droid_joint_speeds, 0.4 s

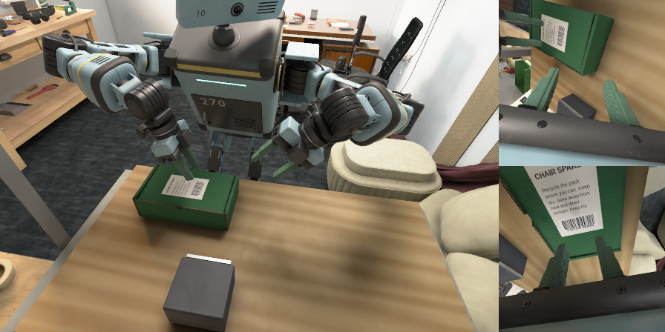R joints 139 23 -102 99 -65 63 -21, 484 8 160, -1 37 -93, -100 -3 0, 36. L joints 116 60 -69 105 121 -79 -131, 489 208 222, 2 -64 -76, -3 76 -64, 60. Torso joints 385. Base. Camera 954 248 627, -74 -13 -66, -20 98 3

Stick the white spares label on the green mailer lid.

[0.25, 0.56, 0.15, 0.25, 0.24, 0.38, -0.20, 0.67, -0.01, 0.00, 0.00, 0.00, 0.00, 0.00, -0.01, 0.46, 0.002, 0.000, 0.000, 0.000]
